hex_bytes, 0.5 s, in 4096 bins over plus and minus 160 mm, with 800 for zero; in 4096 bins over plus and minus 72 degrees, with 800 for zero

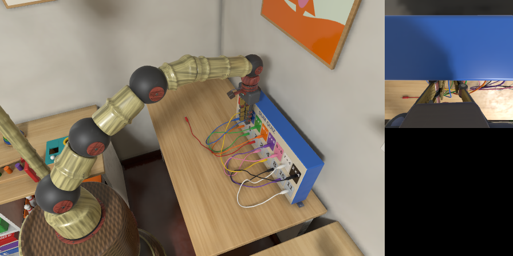R 194 826 830, 2 100 1, 36 0 -93, 19. Camera 989, -4 72 69, 100 6 0

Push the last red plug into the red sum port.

7957EC77C7FF7FF7F1D1F
